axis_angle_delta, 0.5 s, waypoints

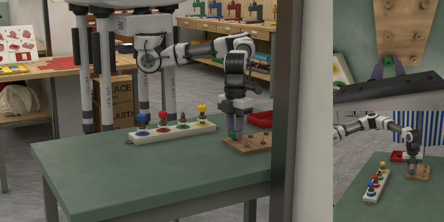R 783 10 34, 1 0 -100, 99 12 1, 27. Base. Camera 1895 -846 500, -84 46 -27, 49 87 -3

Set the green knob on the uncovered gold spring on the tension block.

position: -0.7 -0.4 3.5; rotation: -0.03 0.03 -1.00 0.8; gripper: 1.6
base: 0.0 0.0 0.0
